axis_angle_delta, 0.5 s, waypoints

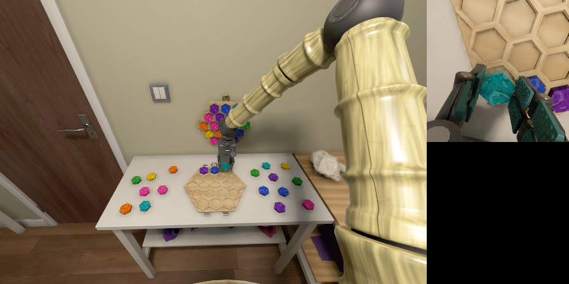R 722 -221 63, 1 0 -100, 20 98 0, 43. Base. Head -13 36. Camera 135 -20 660, 79 -18 -59, -22 -97 0

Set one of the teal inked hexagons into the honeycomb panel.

position: 0.1 0.0 -0.8; gripper: 3.6
base: 0.0 0.0 0.0
